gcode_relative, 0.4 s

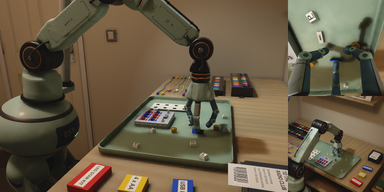R 564 23 29, 0 0 -100, 82 -57 0, 44, tips 0 -30 147, 26 15 147, -26 15 146. Base. Camera 644 -768 352, -32 91 -27, 95 32 -4

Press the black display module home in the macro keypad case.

G91 G1 X-0.3 Y-2.2 Z-1.6 A0.0 B0.0 C0.0 S44.4
